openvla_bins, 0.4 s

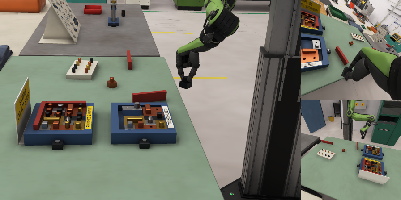R 115 -75 1339, -6 92 38, -78 -29 56, 3, tips 15 34 124, 16 58 126, 6 45 63, -10 43 56. Base. Camera 558, 4 -92 -39

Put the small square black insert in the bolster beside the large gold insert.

128 128 129 127 130 129 0 128 128 128 128 128 128 128 128 128 128 128 128 207 124 106
